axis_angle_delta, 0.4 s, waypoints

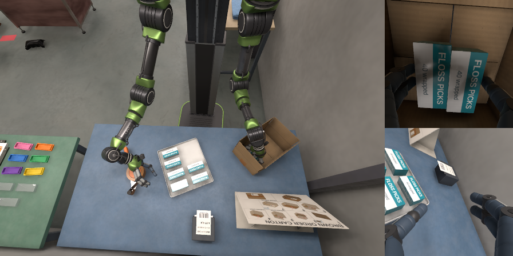R 750 -205 967, 55 75 -36, 70 -17 70, 68, tips 0 -44 146, 12 42 147, -12 42 147. L 516 370 816, 0 0 -100, 75 66 0, 102, tips 0 60 145, 12 -59 147, -12 -59 147. Base. Camera 863 56 1910, -41 -8 -91, -12 99 -3

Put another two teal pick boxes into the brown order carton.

right position: 0.0 0.0 0.0; gripper: 6.9; index: 0.0 0.0 0.0; middle: 0.0 0.0 0.0
left position: 0.1 -0.3 14.2; gripper: 10.2; thumb: 0.0 0.0 0.0; index: 0.0 0.0 0.0; middle: 0.0 0.0 0.0
base: 0.0 0.0 0.0
